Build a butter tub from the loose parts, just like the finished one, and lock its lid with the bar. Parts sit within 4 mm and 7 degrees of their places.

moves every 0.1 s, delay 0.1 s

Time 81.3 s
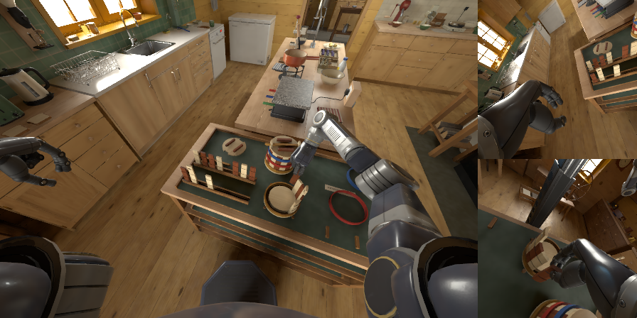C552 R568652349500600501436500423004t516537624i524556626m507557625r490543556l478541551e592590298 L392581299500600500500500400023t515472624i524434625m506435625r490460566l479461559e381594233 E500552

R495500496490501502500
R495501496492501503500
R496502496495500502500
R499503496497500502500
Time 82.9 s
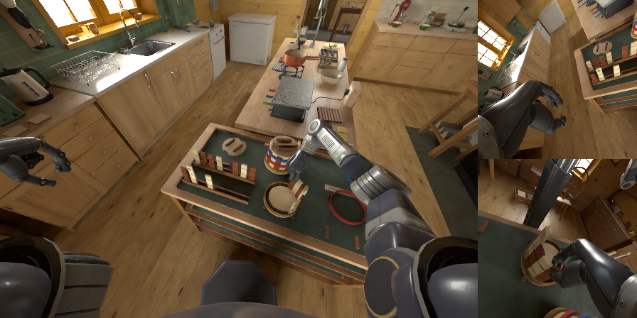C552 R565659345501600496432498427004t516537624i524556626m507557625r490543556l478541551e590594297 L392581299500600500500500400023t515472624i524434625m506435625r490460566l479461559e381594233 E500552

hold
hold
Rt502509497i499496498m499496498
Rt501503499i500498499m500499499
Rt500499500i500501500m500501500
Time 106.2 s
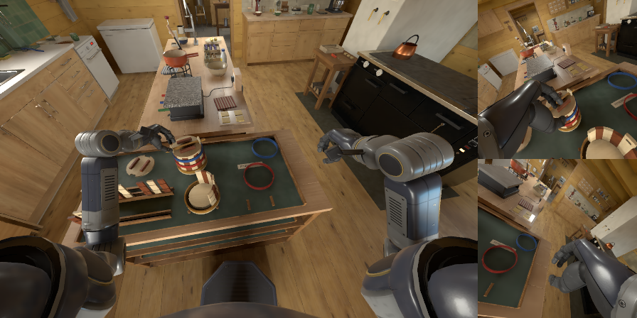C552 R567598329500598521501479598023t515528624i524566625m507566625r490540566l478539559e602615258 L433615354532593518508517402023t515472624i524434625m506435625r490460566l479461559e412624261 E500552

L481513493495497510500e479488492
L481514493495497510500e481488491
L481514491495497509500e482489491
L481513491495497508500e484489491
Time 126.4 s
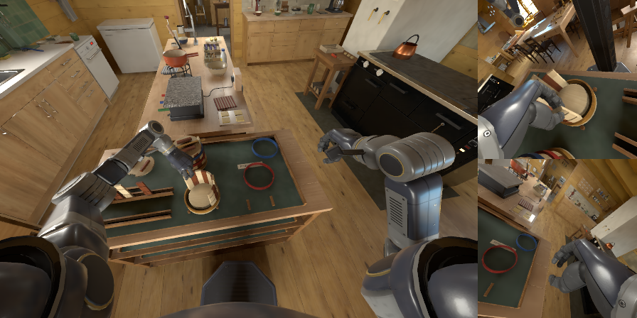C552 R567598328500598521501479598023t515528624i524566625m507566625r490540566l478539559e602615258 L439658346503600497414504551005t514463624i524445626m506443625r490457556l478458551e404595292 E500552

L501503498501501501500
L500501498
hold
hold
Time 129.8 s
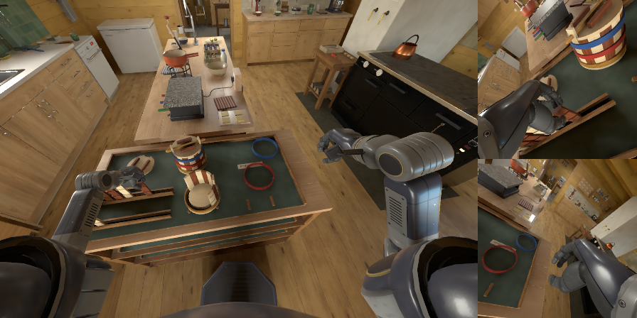C552 R567598329500598521501479598023t515528624i524566625m507566625r490540566l478539559e602615259 L387662339500600499517499401023t515472624i524434626m506435625r490459566l478460559e397616236 E500552

hold
L500499499t500495500i500507499m500505500
hold
Lt500495500
Lt500495500i500504500m500505500
Lt500496500i500504500m500505500
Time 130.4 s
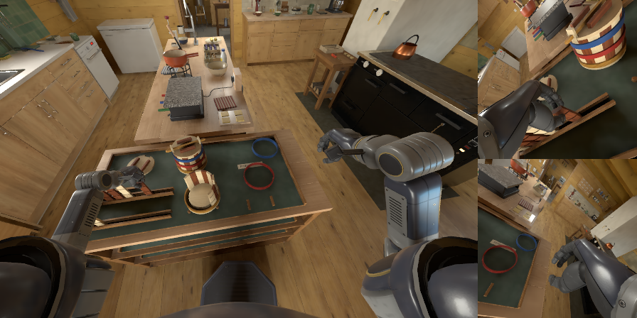C552 R567598329500598521501479598023t515528624i524566625m507566625r490540566l478539559e602615259 L387662339500600499516499401013t515467624i524440625m506439625r490459566l478460559e397616236 E500552

Lt500496500m500505500
Lt500500499i499505500m500505500
Lt500496499i499501500m500501499
Lt501491497i499502499m500502498r500500498l501500499
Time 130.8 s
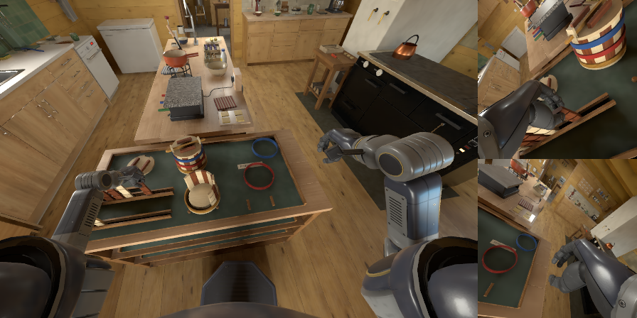C552 R567598329500598521501479598023t515528624i524566625m507566625r490540566l478539559e602615259 L387662339500600499516499401007t515465625i524444625m506444626r490459566l478460559e397616236 E500552

Lt501486496i499503498m500503498r500500497l501500497
L500493499m500504498
L500482499i499505498m500505498r500500497
L501472499500503500500t501490497i499506498r500500497l500500498
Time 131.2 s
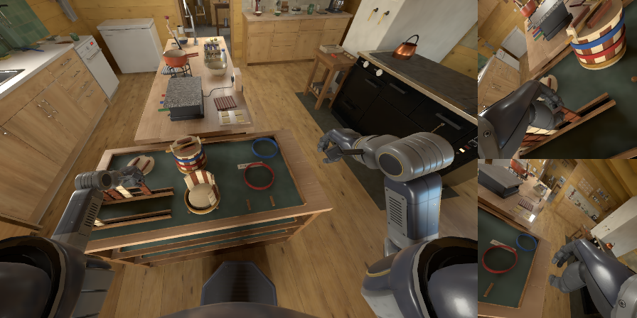C552 R567598329500598521501479598023t515528624i524566625m507566625r490540566l478539559e602615259 L387661339500600499516499401005t515463624i524443625m506443625r490459564l479460557e397616236 E500552

L501467499500510500500l500500498
L507471499500519500500r500500497l500499498
L517483499500526499500e485483505
L525493500500531499500i499505498r500500497l500499498
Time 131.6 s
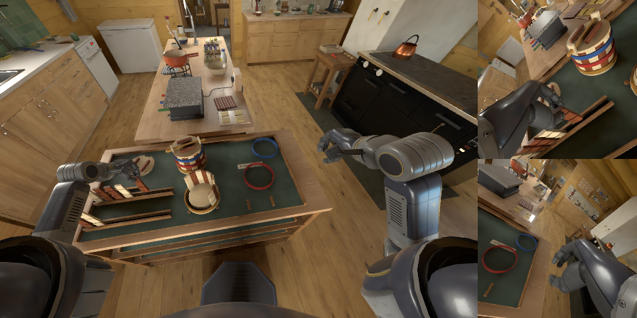C552 R567598329500598521501479598023t515528624i524566625m507566625r490540566l478539559e602615259 L388649339500600499502499400005t515463624i524444625m507443625r490460561l479460554e392611237 E500552

L529498500500533499500
L531499499500533500500
L532499499500532500500r499499498l500499498
L532499499500532499500
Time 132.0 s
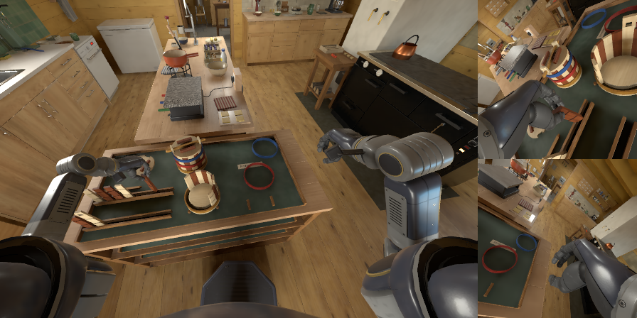C552 R567598329500598521501479598023t515528624i524566625m507566625r490540566l478539559e602615259 L400647339500600499455499411005t515463624i524444625m507443625r491460558l478459553e388606241 E500552

L531499499500533499500e496491524
L531500499500533500500r500498499e496490527
L531500499500532500500e499491529
L531499499500532499500e502492531
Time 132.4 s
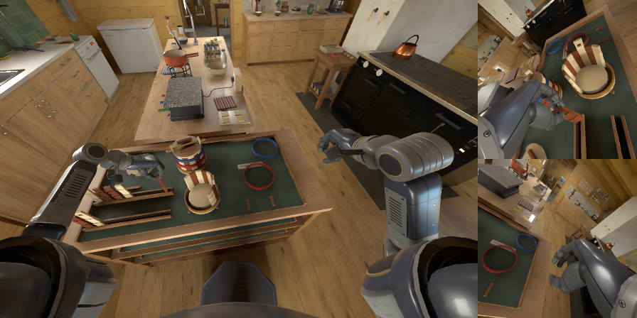C552 R567598329500598521501479598023t515528624i524566625m507566625r490540566l478539559e602615259 L414647340500600499418499442005t515463624i524444625m507443625r490458556l478458551e386603251 E500552

L531498500501532499500e504491533
L531500499500532500500
L528502499500532500500
L521507499500527499500
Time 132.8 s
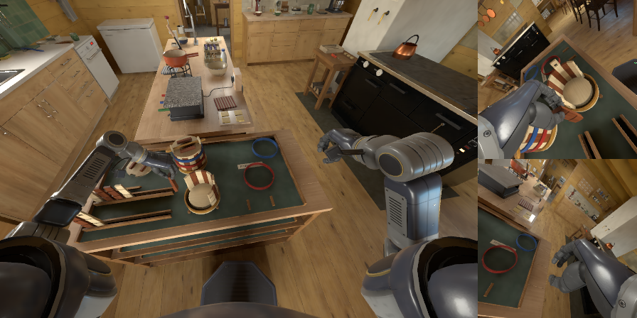C552 R567598329500598521501479598023t515528624i524566625m507566625r490540566l478539559e602615258 L427647340500600499401500487005t515463624i524444625m507443625r490457556l478458551e388599265 E500552

L510513499500518500500
L502513499500510500500
hold
hold
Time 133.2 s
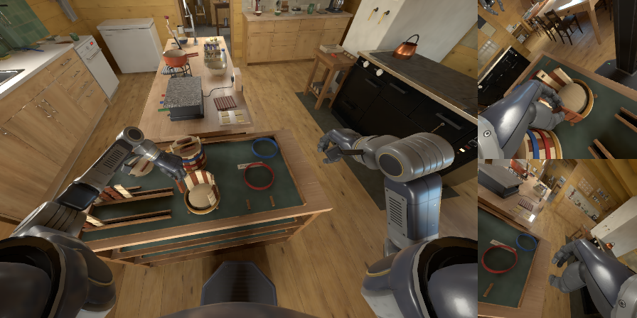C552 R567598329500598521501479598023t515528624i524566625m507566625r490540566l478539559e602615258 L432652340500600499401500517005t515463624i524444625m507443625r490457556l478458551e392599274 E500552

L500499498
hold
hold
hold
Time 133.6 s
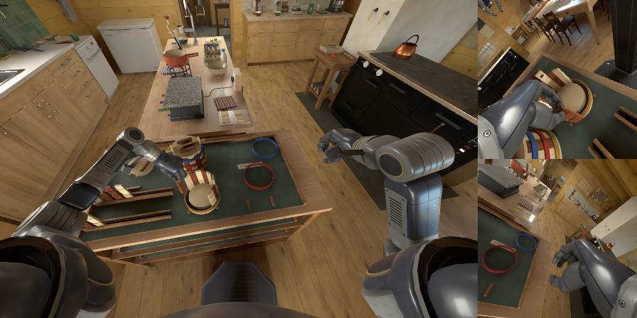C552 R567598329500598521501479598023t515528624i524566625m507566625r490540566l478539559e602615258 L432652340500600499402501518005t515463624i524444625m507443625r490457556l478458551e392599274 E500552

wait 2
L500499499
L501499499500500499500m499506497
L503498499501500496500
L505499499501500493500
L505501499500500494500
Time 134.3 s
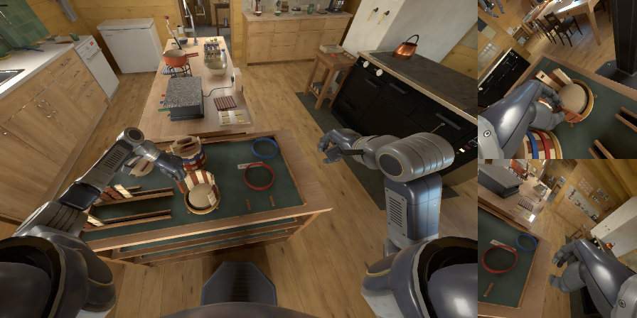C552 R567598329500598521501479598023t515528624i524566625m507566625r490540566l478539559e602615258 L433652340503600500402503517005t515463624i524444625m506443625r490457556l478458551e392599274 E500552

L504503498499500496500
L502503498499500497500
L501503499
L500503499
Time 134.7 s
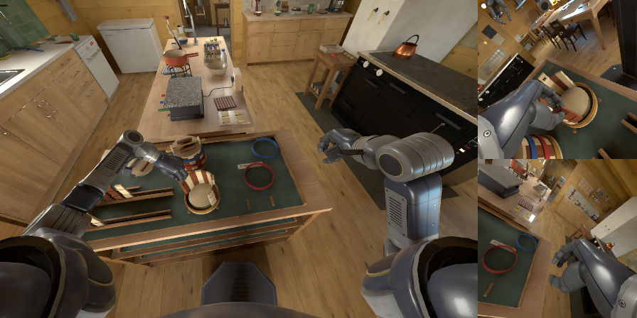C552 R567598329500598521501479598023t515528624i524566625m507566625r490540566l478539559e602615258 L435653339510599499402510517005t515463624i524444625m506444625r490457556l478458551e393601273 E500552

L499503499
L497502500500501501500e499496503
L499503500501501502500e499496505
L504506500501502505500
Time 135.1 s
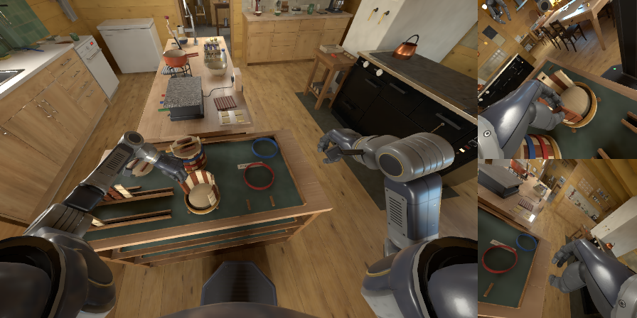C552 R567598329500598521501479598023t515528624i524566625m507566625r490540566l478539559e602615258 L434655340510599498402510518005t515463624i524444625m506444625r490457556l478458551e394601274 E500552

L508509499501503506500
L508509499502503506500
L507507499502502504500
L504505499501501502500
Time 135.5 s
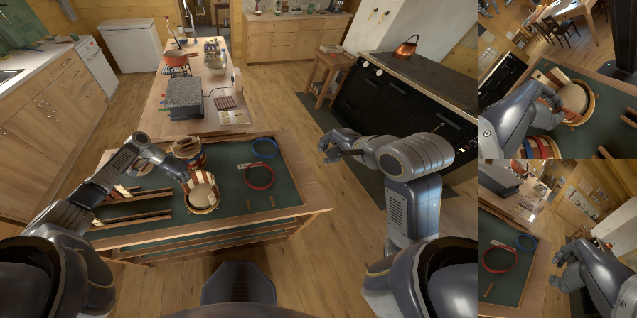C552 R567598329500598521501479598023t515528624i524566625m507566625r490540566l478539559e602615258 L436658340502600500402502521005t515463624i524444625m506444625r490457556l478458551e394601275 E500552

hold
hold
L500500499500500500500
hold
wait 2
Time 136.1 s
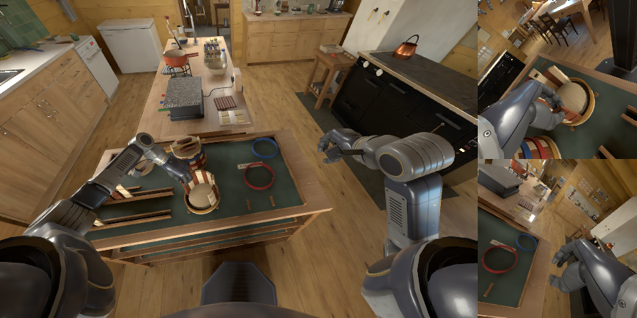C552 R567598329500598521501479598023t515528624i524566625m507566625r490540566l478539559e602615258 L437660340501600501403500523005t515463624i524444625m506444625r490457556l478458551e395601276 E500552

Lt500494498i500502499m500503499
Lt500499500i500501500m500501500
Lt500501500i500499500m500499500
L500498499t500503500i500497500m500497500
L500487499t500504500i500496500m500496500
L497477499500497500500t500507500i500493500m500493500r500501502l500501501
L482478497500485500500m500494500r500502504l500502504e486495484
L465484496500473500500i500496500r500501503l501503504e483500469
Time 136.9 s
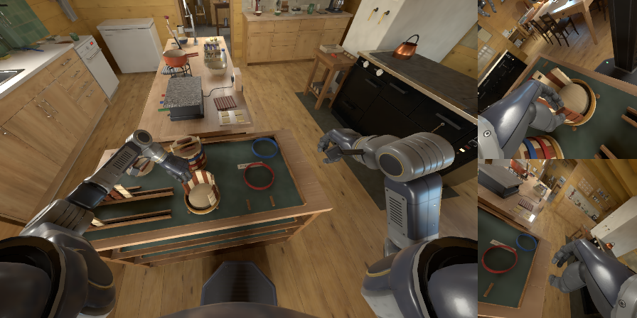C552 R567598329500598521501479598023t515528624i524566625m507566625r490540566l478539559e602615258 L437655340500600501402500521015t515468624i524439625m506439625r490457556l478458551e394600275 E500552

L453492494500468500500m500498500r500501506l501501505e485504462
L447498494500467500500e489505461
L445500495500466500500r500501504l500500503e492505464
L446499495500466500500r500501503e495504467
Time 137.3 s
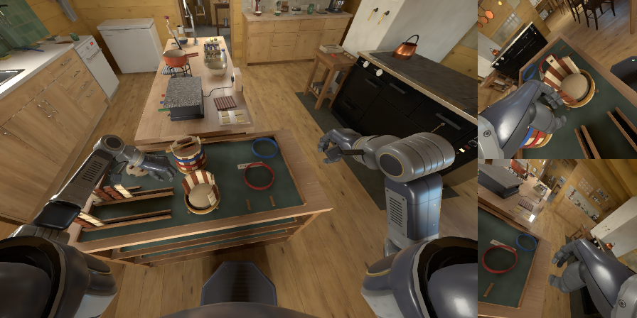C552 R567598329500598521501479598023t515528624i524566625m507566625r490540566l478539559e602615258 L418651339500600501403500477023t515472624i524435625m506434625r490459563l479461557e387601260 E500552

L447499495500467500500r500500502l500500502e497504470
L446500495500467500500r500500502e498503474
L445500495499466501500e499502478
L445499495499466501500e500500481
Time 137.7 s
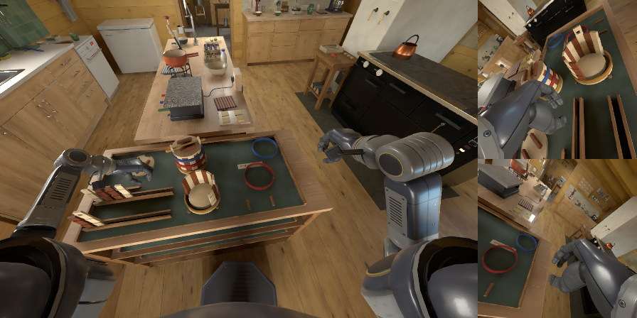C552 R567598329500598521501479598023t515528624i524566625m507566625r490540566l478539559e602614259 L394651337501600500427501432023t515472624i524435625m506434625r490460565l478461559e386603246 E500552

L446499494500467501500e500499484
L446499494500467500500e499498487
L446499495500467500500e499498491
L449501496500467501500e499498495
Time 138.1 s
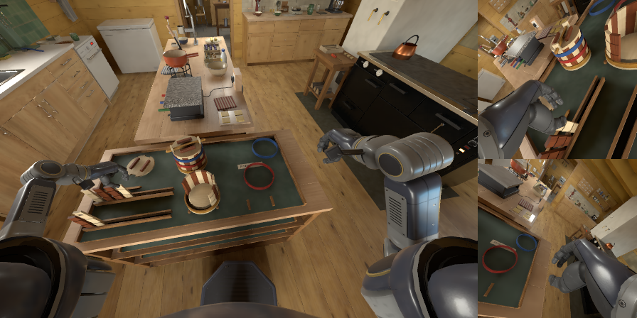C552 R567598329500598521501479598023t515528624i524566625m507566625r490540566l478539559e602615259 L370651335501600499469500405023t515472624i524435625m506434625r490460566l478461559e385603239 E500552

L463511497500471501500e502503496
L480522497500476501500e506509498
L493526498500486501500e507510500
L499522499
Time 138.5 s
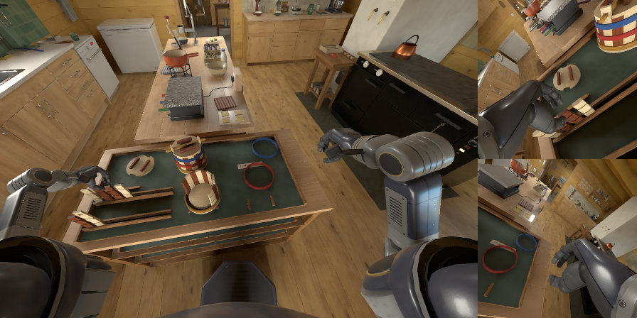C552 R568598329500598521501479598023t515528624i524566625m507566625r490540566l478539559e603614259 L354654334501600499509499400023t515472624i524435625m506434625r490460566l478461559e386604237 E500552

L502512499
L502504499
hold
hold
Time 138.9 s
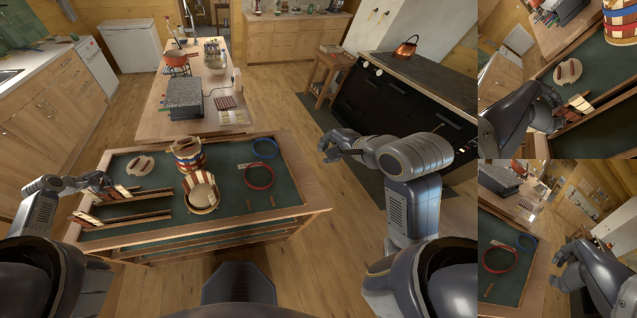C552 R567598329500598521501479598023t515528624i524566625m507566625r490540566l478539559e602615259 L353662333500600499517499401023t515472624i524435625m506434625r490460566l478461559e388606238 E500552

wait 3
L501498500
hold
hold
L501499499
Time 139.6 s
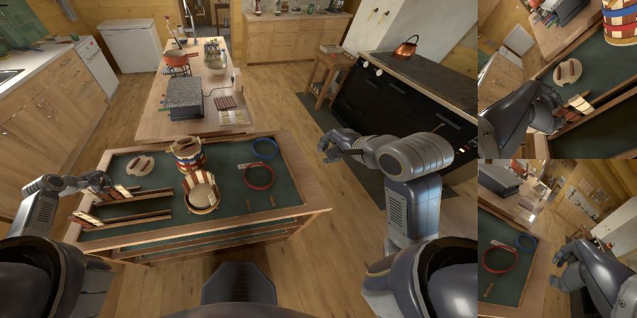C552 R567598329500598521501479598023t515528624i524566625m507566625r490540566l478539559e602615259 L353662334500600499516499401023t515472624i524435625m506434625r490460566l478461559e388606238 E500552

hold
Lt500495500i500503500m500504500
Li500504500m500505500
Lt500495500i500504500
Lt500495500i500504500m500505500
Lt500496500i500504500m500505500
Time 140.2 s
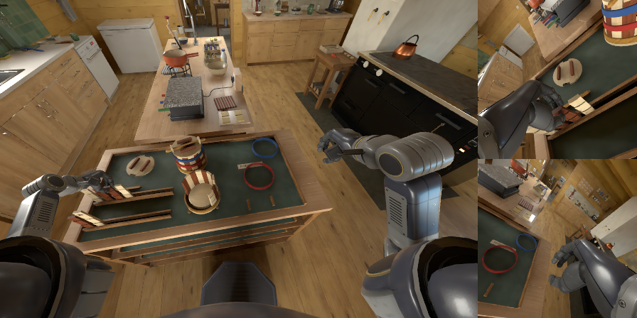C552 R567598329500598521501479598023t515528624i524566625m507566625r490540566l478539559e602615259 L353662334500600499517499401014t515467624i524439625m506439625r490460566l478461559e388606238 E500552

Lt500496500i500504500m500505500
Lt500495500i500505500m500505500
Lt500500499i500505500m500501500
Lt500496498i499501499m500501499
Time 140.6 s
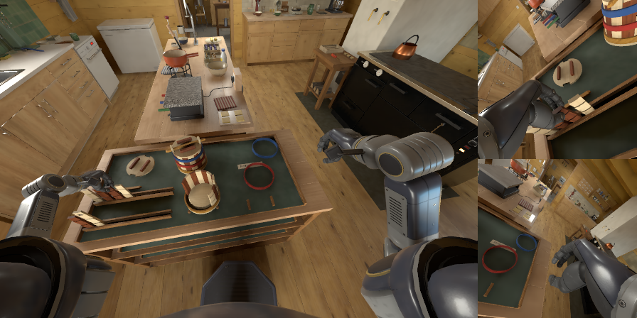C552 R567598329500598521501479598023t515528624i524566625m507566625r490540566l478539559e602615259 L353662334500600499517499401007t515465625i524443626m506444626r490460566l478461559e388606238 E500552

Lt501491497i499502499m500503498r500500498l501500499
Lt501486496i498502498m499505497r500500497l501500497
Li499504498
L501497499i499505498m499506497r500500497
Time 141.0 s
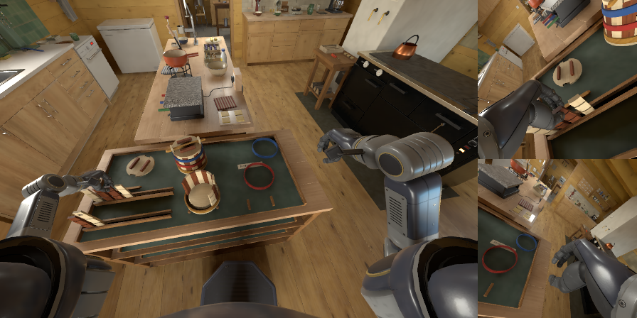C552 R567598329500598521501479598023t515528624i524566625m507566625r490540566l478539559e602615259 L353662334500600499517499401005t515463624i524442625m506443625r490460564l479461557e388606238 E500552

L501486499t501490497i499506498r500500497l500500498
L501474499l501500498
L500464499r500500497l501499498
L500457499r500500497l500499498e489482497
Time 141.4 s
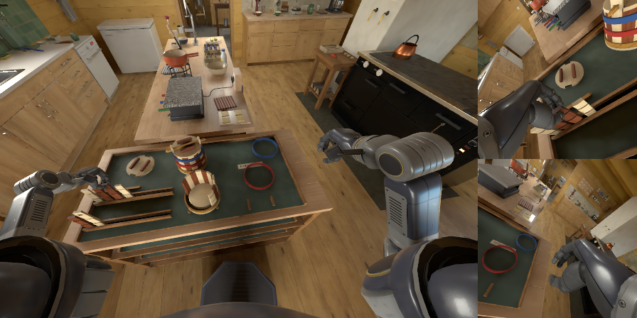C552 R567598329500598521501479598023t515528624i524566625m507566625r490540566l478539559e602615259 L353655334500600499516499401005t515463624i523443625m506444625r490460561l479460555e387604237 E500552

L501452499500499500500e487479497
L503450498500497500500r500499497l500500498e488479498
L515453497500496500500e491484495
L531459495500496500500l500499498e495489492
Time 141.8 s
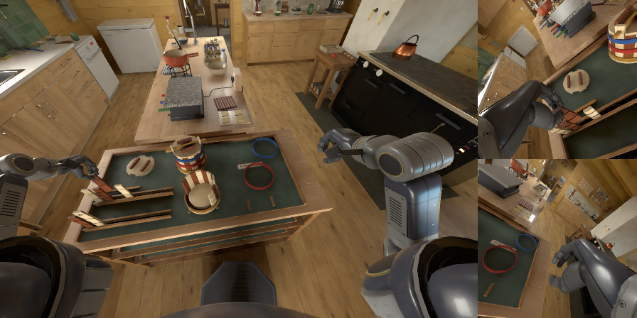C552 R568598329500598521501479598023t515528624i524566625m507566625r490540566l478539559e602615259 L354634333500600500519500402005t515463624i523443625m506444625r490460558l479460552e382597235 E500552

L547476492500495500500e501499489
L557491491500495500500r499498499e506508489
L561499490500496499500e508513493
L561500490500496499500e507512498
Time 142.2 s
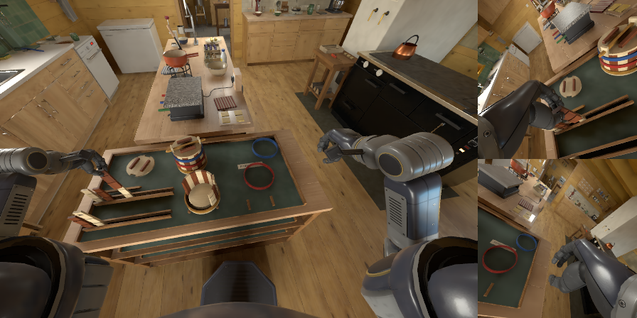C552 R567598329500598521501479598023t515528624i524566625m507566625r490540566l478539559e602615259 L375626331499600500526500403005t515463624i523443625m506444625r490458556l478459551e382596231 E500552

L561500490500496499500e506511503
L561499491500496500500e505510509
L561499491499496500500e504510516
L561499490499496499500e504510523
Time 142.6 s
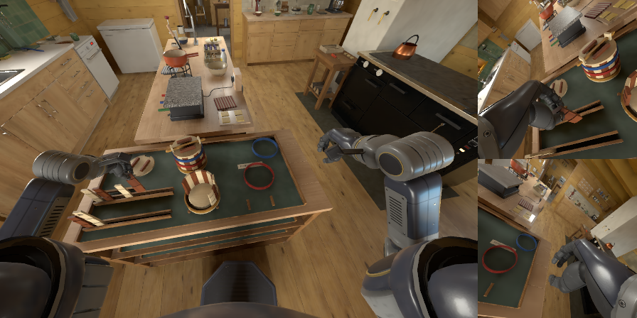C552 R567598329500598521501479598023t515528624i524566625m507566625r490540566l478539559e602615259 L401626327499600500532500405005t515463624i523443625m506444625r490458556l478459551e385601231 E500552

L561500490500496499500e505510530
L561500490500496500500e507510538
L561499490500496500500e510509547
L561499490500496499500e516509555
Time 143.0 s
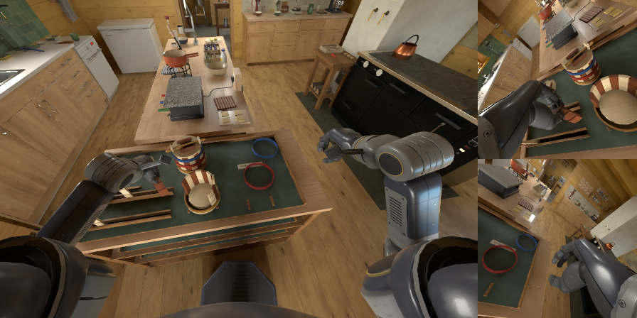C552 R567598329500598521501479598023t515528624i524566625m507566625r490540566l478539559e602615259 L428626323500600500538500407005t515463624i523443625m506444625r490458556l478459551e387606243 E500552

L560500490500495499500e524509560
L560501490499495500500t500489497m500505498e533509563
L556505491499496500500e529492564
L552510492500497500500e517462570
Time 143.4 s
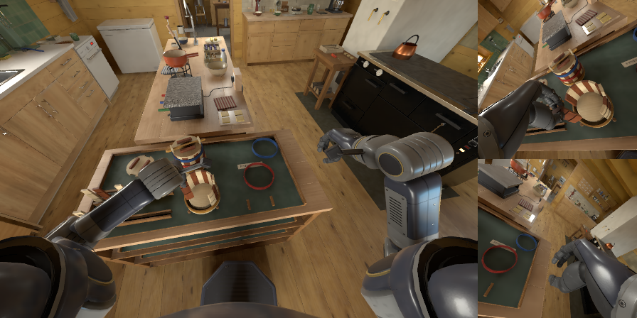C552 R567598329500598521501479598023t515528624i524566625m507566625r490540566l478539559e602615259 L454626319500600499544499410005t515463624i523443625m506444625r490458556l478459551e397609268 E500552

L536523494500496500500e508455555
L516539496500496499500e503478521
L504543497499497499500e499501498
L500536497e498508492
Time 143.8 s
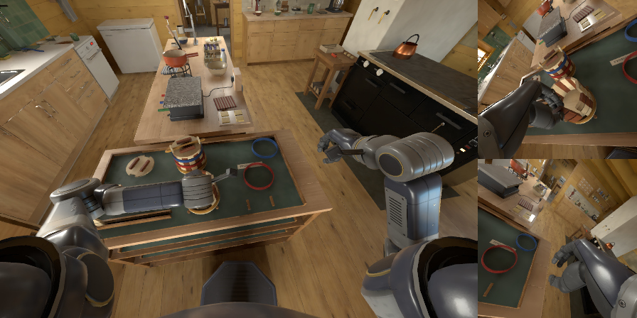C552 R567598329499598521501479598023t515528624i524566625m507566625r490540566l478539559e601615258 L466639317499600500549500413005t515463624i523443625m506443625r490458556l478459551e402597289 E500552

L499529498e498507493
L499524499e498505494
L500515499e499503496
L500506499e500501499
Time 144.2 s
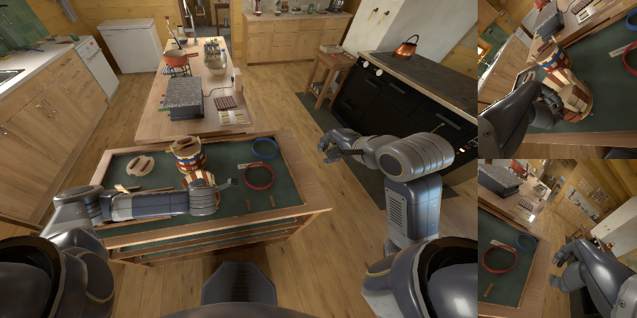C552 R567598329500598521501479598023t515528624i524566625m507566625r490540566l478539559e602615259 L466651317500600499550499413005t515463624i523443625m506443625r490458556l478459551e402600286 E500552

hold
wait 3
L499499499
hold
L499500499
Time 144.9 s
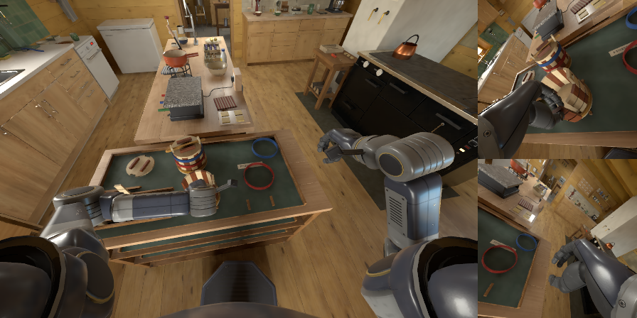C552 R567598329500598521501479598023t515528624i524566625m507566625r490540566l478539559e602615258 L466652317500600499549499413005t515463624i523443625m506443625r490458556l478459551e402600286 E500552

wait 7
L499499499501500500500
L498500500503501501500
L497500501506503503500
L497501503506503503500
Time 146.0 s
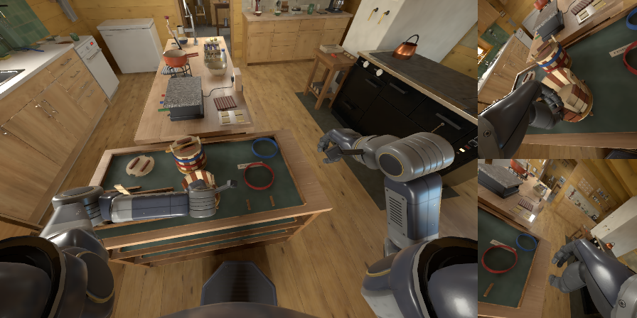C552 R567598329500598521501479598023t515528624i524566625m507566625r490540566l478539559e602615258 L465652317499600501549501413005t515463624i523443625m506443625r490458556l478459551e401600286 E500552

L498502503504501502500
L499503501503500501500
L500504499502500501500
L500504499
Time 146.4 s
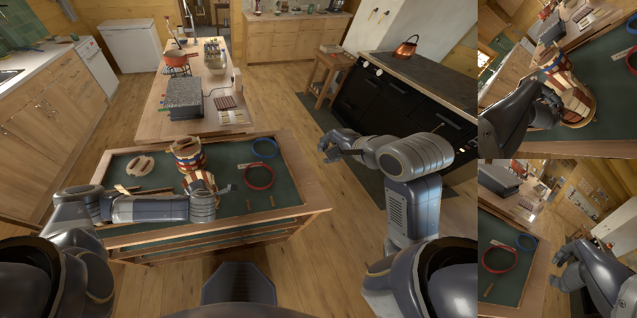C552 R567598329500598521501479598023t515528624i524566625m507566625r490540566l478539559e602615258 L464653319496600508547509412005t515463624i523443625m506443625r490458556l478459551e401599286 E500552

L500503498
L501502497500499500500
L501502497499499499500
L500505501497498498500
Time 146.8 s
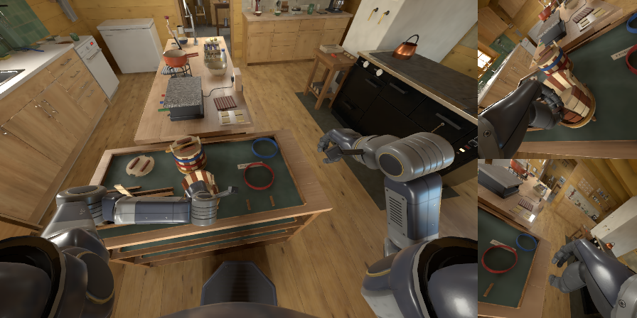C552 R567598329500598521501479598023t515528624i524566625m507566625r490540566l478539559e602615258 L465654318495600508547510412005t515463624i523443625m506443625r490458556l478459551e402600286 E500552

L498509505495497497500
L497510507495497497500
L497509506496498497500
L498506503497499498500
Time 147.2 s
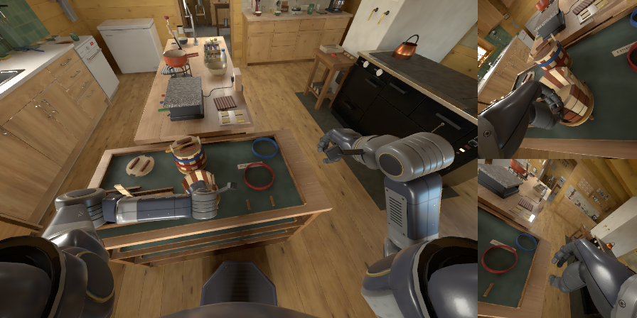C552 R567598329500598521501479598023t515528624i524566625m507566625r490540566l478539559e602615258 L465658320499600502550502414005t515463625i523443625m506443625r490458556l478459551e402601285 E500552

L499503501
hold
hold
hold
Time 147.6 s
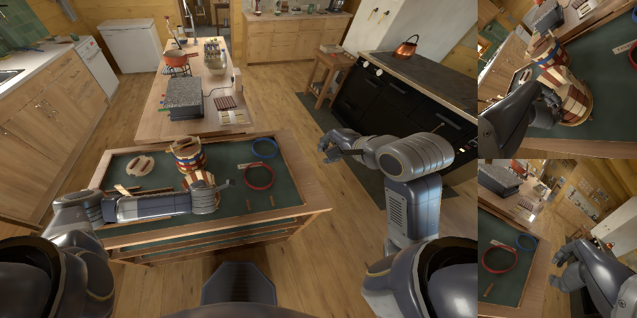C552 R567598329500598521501479598023t515528624i524566625m507566625r490540566l478539559e602615259 L464660321501600499551499414005t515463624i523443625m506443625r490458556l478459551e401601284 E500552

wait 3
Le501513488
Le503523479
Le505524477
Lt500491497i500504499e506522478
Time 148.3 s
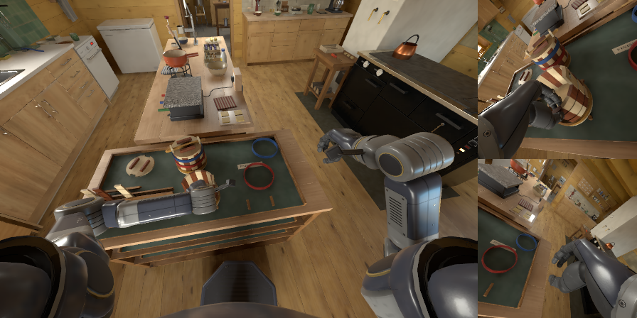C552 R567598329500598521501479598023t515528624i524566625m507566625r490540566l478539559e602615258 L464660321501600499551499414005t515463624i523443625m506443625r490458556l478459551e402606279 E500552

L499500499500499500500t500496499i500502500m500502499
Lt500501500i500499500m500499500e503507494
Lt500502500i499498500m500498500
L500499499t500503500i500497500m500497500
